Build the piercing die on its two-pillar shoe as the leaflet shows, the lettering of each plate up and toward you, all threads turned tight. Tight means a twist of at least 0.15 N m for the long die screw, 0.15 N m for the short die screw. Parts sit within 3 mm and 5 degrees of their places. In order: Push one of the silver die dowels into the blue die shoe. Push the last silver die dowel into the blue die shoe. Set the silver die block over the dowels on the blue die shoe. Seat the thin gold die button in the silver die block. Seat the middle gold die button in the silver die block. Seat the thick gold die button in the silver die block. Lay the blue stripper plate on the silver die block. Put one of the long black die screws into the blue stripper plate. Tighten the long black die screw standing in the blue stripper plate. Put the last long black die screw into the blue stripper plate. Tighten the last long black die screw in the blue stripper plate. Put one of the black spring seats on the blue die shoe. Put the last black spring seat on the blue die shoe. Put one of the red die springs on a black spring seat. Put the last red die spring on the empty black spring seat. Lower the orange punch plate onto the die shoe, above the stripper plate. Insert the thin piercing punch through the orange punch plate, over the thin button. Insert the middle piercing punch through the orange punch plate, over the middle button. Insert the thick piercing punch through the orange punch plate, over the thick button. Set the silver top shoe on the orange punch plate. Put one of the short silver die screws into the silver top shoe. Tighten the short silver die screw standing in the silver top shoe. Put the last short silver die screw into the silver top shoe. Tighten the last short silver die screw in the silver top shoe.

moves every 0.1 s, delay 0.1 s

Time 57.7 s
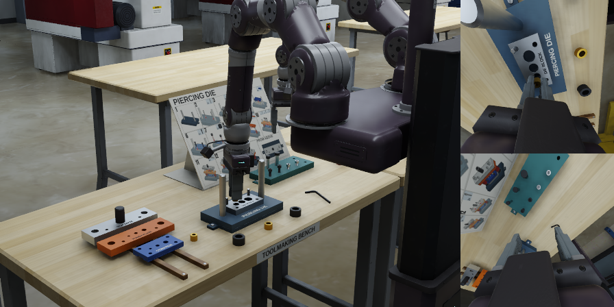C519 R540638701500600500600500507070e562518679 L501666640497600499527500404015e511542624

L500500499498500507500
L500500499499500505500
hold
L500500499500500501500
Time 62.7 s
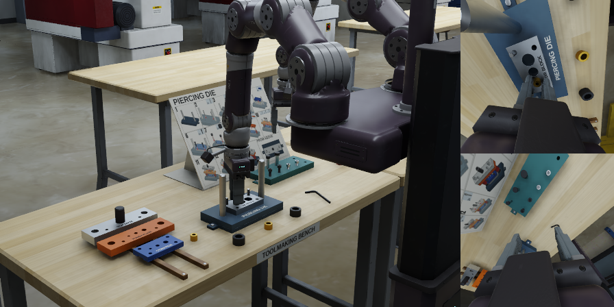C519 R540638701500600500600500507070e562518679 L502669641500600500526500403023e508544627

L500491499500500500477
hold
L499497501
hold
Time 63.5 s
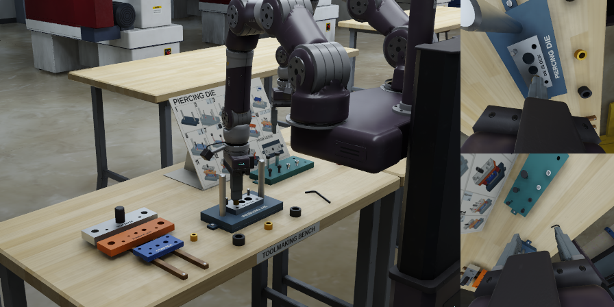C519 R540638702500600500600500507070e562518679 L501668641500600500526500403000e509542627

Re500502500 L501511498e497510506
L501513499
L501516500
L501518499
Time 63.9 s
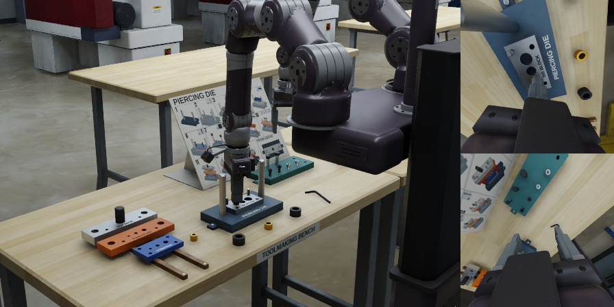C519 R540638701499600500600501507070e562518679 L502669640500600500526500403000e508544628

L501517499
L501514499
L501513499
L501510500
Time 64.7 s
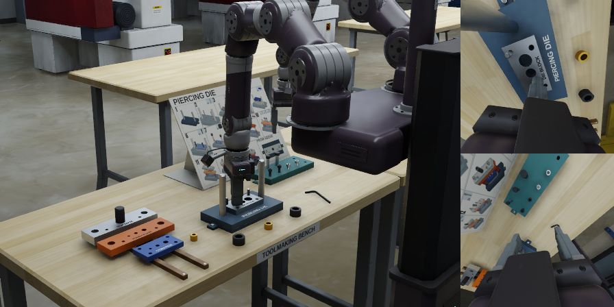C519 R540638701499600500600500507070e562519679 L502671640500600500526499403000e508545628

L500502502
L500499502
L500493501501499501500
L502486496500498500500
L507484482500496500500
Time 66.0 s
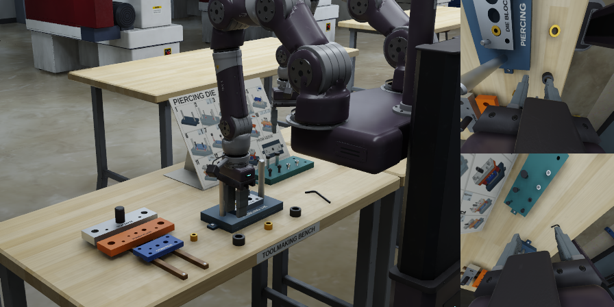C519 R540638701500600500600500507070e562518679 L498665610500600501567501426035e496538612

L451507493499482500500
L457512499499487501500
L466514503500491501500
L481513503
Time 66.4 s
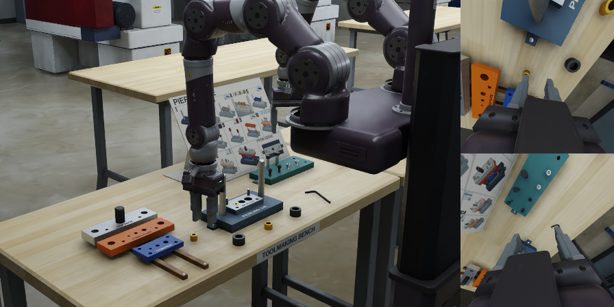C519 R540638701500600500600500507070e562518679 L479669606501600500584499447035e484542602

L494511501500498500500
L499507500
L500504500
hold
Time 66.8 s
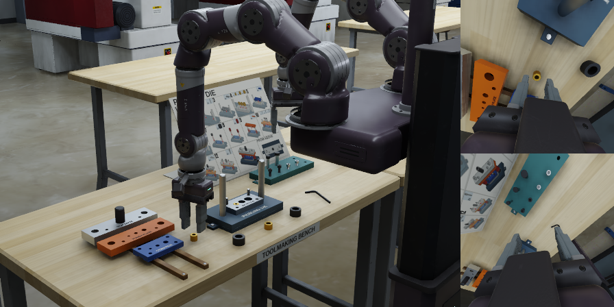C519 R540638701500600500600500507070e562518679 L474674607501600500587499451035e481547602

hold
L501500500
hold
hold
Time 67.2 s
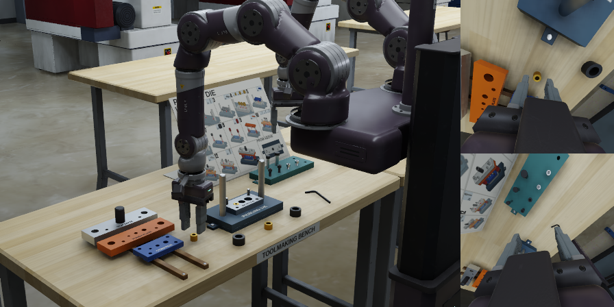C519 R540638701500600500600500507070e562518679 L474674607500600500587500451035e481548602

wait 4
L502500500
hold
hold
hold
L501505501
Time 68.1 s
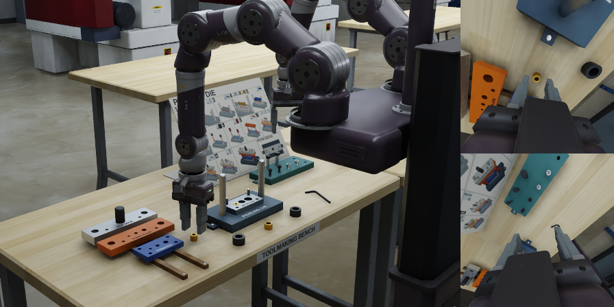C519 R540638701500600500600500507070e562518679 L474675607500600500587500451035e481548602

L502512502
L502513502
L501510500
L501505499
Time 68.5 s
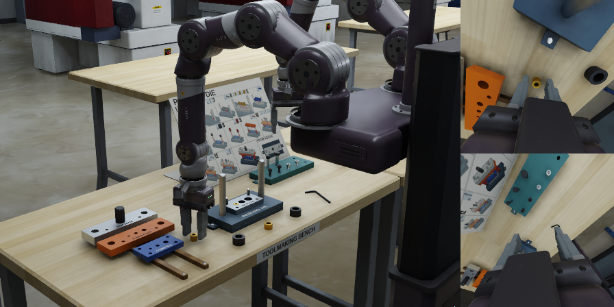C519 R540638701500600500600500507070e562518679 L474679608500600500587499451035e481552603

L501501499
hold
L500499500500500501465
hold
hold
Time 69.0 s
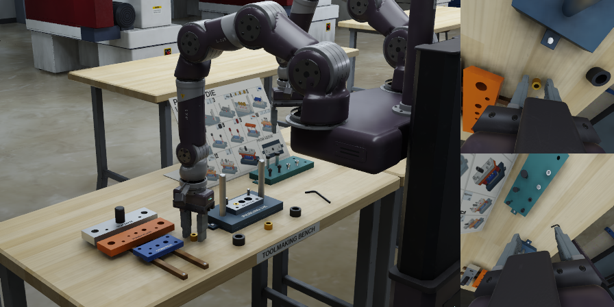C519 R540638701500600500600500507070e562518679 L474680608500600500587500451030e481553603

L501499500500500500500
hold
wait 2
L502491499e504493498
L505483499500501500500e508484496
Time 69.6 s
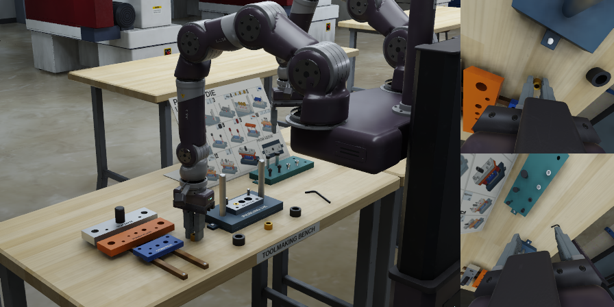C519 R540638701500600500600500507070e562518679 L474680608500600500587500451018e481553604

L518479498500503500500e517481498
Re500501501 L532478498500505500500e529480497
L544481501500508500500e537482502
Re500501501 L551484505500511500500e533485515
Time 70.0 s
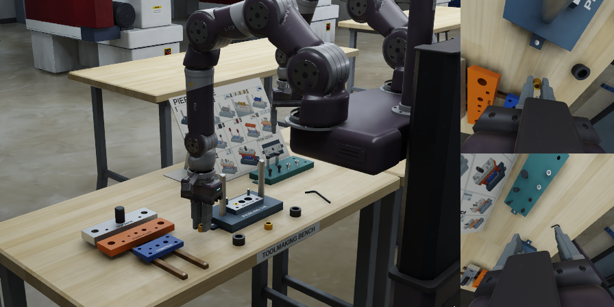C519 R539638701500600500600500507070e562518679 L481672608499600500585501447018e489545602

L552487514499514499500e532487527
Re498499501 L547488525500517499500e536488530
L537488537500518499500e538490525
Re501502499 L526488545500517499500e536492518
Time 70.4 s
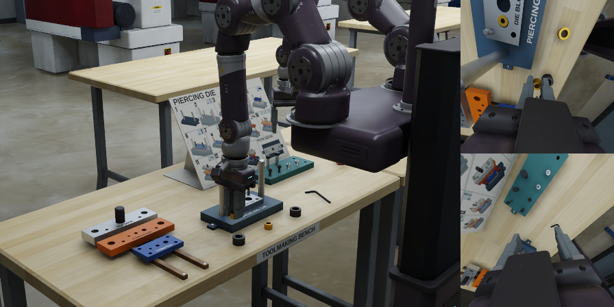C519 R540638701500600500600500507070e561518680 L502666613499600500573501431018e504539612

L512490546499514501500
L500493545497511504500
L494499541496508506500
L491505538496506507500
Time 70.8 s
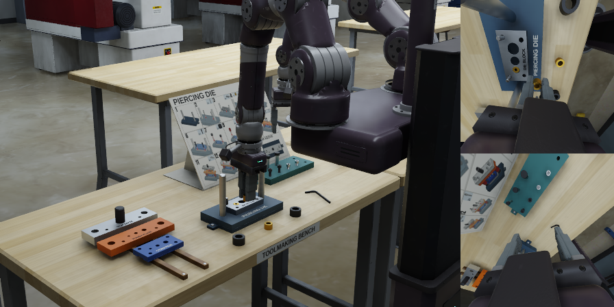C519 R540638701499600500600500507070e562518679 L508662633497600498556500417018e518538617

L492509528497504507500
L496511513499502504500
L499509503500501502500
L500505499
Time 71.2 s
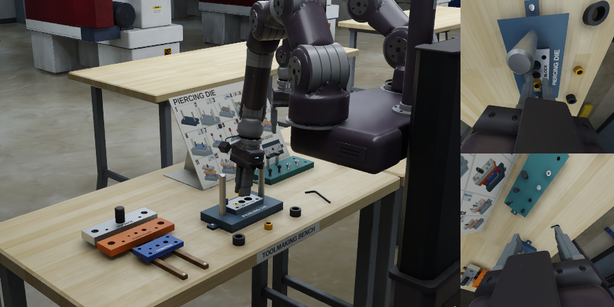C519 R540638702500600500600500507070e562518679 L505666645488599493551500414018e521545622

L500503498
hold
hold
hold
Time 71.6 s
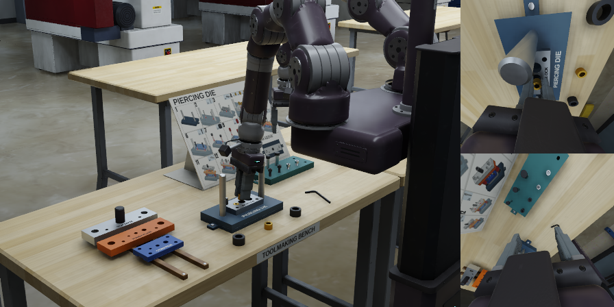C519 R540638701500600500600500507070e562518679 L505668645488599493551500414018e521547623

hold
hold
hold
hold
hold
L500499499
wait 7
L500501499
L499502499500501499500
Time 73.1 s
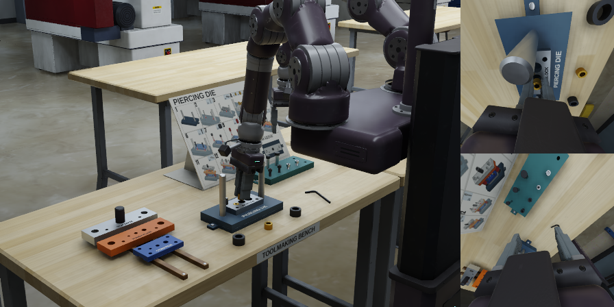C519 R540638702500600500600500507070e562518679 L505668645488599493551500414018e521547623

L499502499
L500502499
L500502499
L500502499
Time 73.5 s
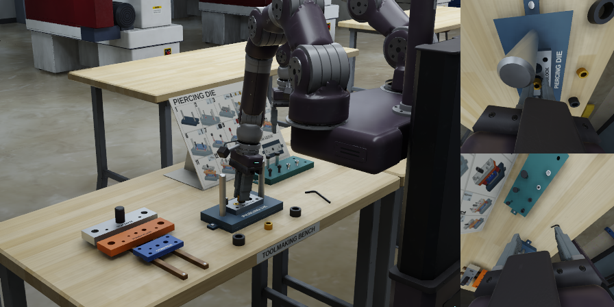C519 R540638702500600500600500507070e562518679 L505669645489599493550499413018e520548623

L501502499
L501501499
hold
L500500499
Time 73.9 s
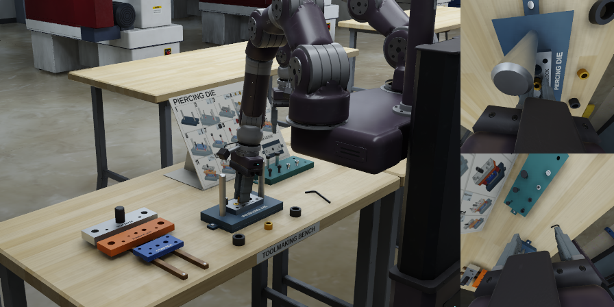C519 R540638701500600500600500507070e562518679 L505670645489599493550499413018e521549623

hold
hold
L500501499
L500502499
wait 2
L501501500
L502500500
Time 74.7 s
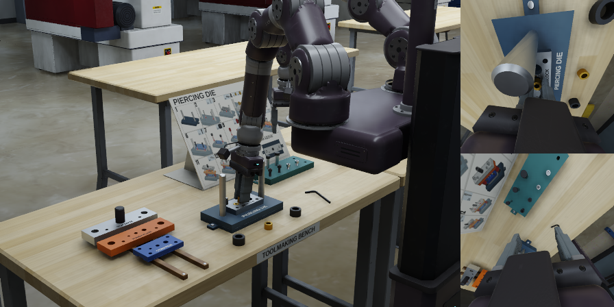C519 R540638701500600500600500507070e562518679 L505670645489599493550499413018e520549624

L502500500
L502500500
L502500500
L502500500
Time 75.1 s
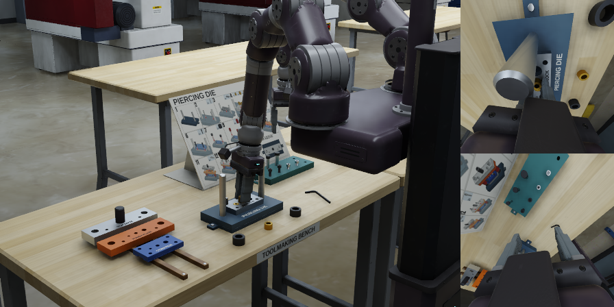C519 R540638702500600500600500507070e562518679 L505670645489599493550499413018e521549624

hold
L501501499
L501502499502500498500
L500501499503500496500
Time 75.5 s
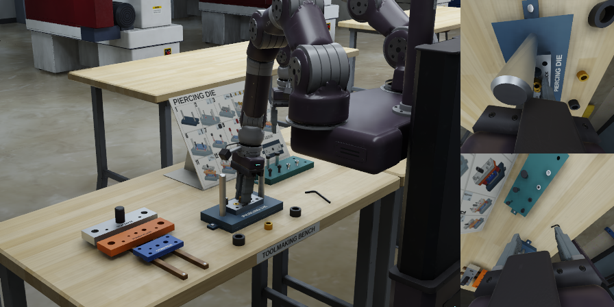C519 R540638701500600500600500507070e562518679 L506671645489599493550500413018e521550624

L500502499503500494500
L499502499503500494500
L499502499503500495500
L499502498503500496500
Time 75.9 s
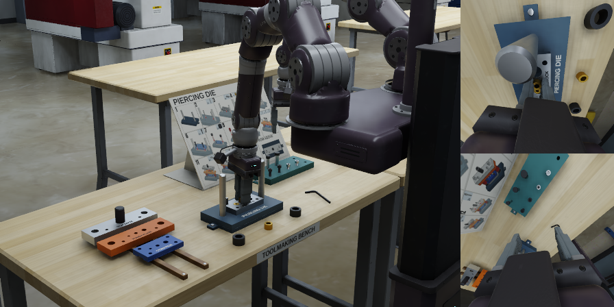C519 R540638701499600500600500507070e562518679 L506671645498600498550499413018e517548624

hold
hold
L500502499500500500500
hold
